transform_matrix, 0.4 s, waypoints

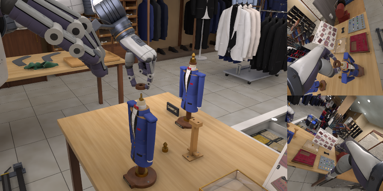R 449 -433 1366, 32 11 -94, 89 32 34, 96, tips 15 -12 123, 21 106 124, 4 106 125, -13 107 122, -28 104 102. L 550 14 1196, 0 0 -100, -88 47 0, 16, tips 15 -25 125, 15 -68 125, 7 -44 65, -10 -42 58, -21 -41 53. Camera 551 -670 1458, 1 92 -40, 100 -1 0
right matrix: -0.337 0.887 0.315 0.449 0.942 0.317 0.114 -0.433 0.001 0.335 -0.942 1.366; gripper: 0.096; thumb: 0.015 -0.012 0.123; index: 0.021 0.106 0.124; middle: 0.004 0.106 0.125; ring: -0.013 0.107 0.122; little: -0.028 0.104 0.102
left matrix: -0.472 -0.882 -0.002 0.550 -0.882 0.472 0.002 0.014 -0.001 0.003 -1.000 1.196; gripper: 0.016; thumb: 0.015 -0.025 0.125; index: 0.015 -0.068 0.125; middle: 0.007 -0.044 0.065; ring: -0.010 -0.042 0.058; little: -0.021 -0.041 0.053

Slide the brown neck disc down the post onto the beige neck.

right matrix: -0.337 0.887 0.316 0.449 0.941 0.318 0.114 -0.431 0.000 0.336 -0.942 1.367
left matrix: -0.485 -0.875 0.000 0.551 -0.875 0.485 0.000 0.009 0.000 0.000 -1.000 1.186; gripper: 0.001; thumb: 0.016 -0.033 0.122; index: 0.017 -0.060 0.123; ring: -0.011 -0.043 0.057
